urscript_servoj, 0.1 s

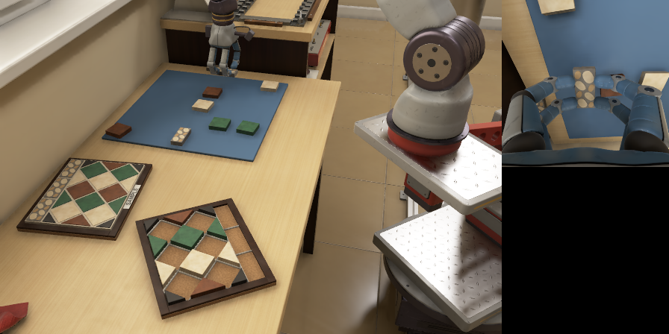R joints 67 44 94 0 43 -111, 545 -559 58, 0 0 -100, 72 69 0, 24, tips 18 -21 130, 18 19 130, -18 20 130, -18 -20 131. Torso joints 317. Base. Camera 1085 645 670, -37 -72 -59, -89 46 0
servoj([1.1712, 0.7593, 1.6343, -0.0062, 0.7472, -1.9309])
rq_move(206)
set_thumb([0.018, -0.021, 0.130])
set_index([0.018, 0.019, 0.130])
set_middle([-0.018, 0.020, 0.130])
set_ring([-0.018, -0.020, 0.131])
set_torso([0.317])
set_base([0.000, 0.000, 0.0000])

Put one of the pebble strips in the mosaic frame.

servoj([1.1089, 0.6955, 1.7672, 0.0047, 0.6843, -1.8154])
rq_move(237)
set_thumb([0.018, -0.018, 0.129])
set_index([0.018, 0.014, 0.128])
set_middle([-0.018, 0.015, 0.128])
set_ring([-0.018, -0.014, 0.128])
set_base([0.000, 0.000, -0.0005])
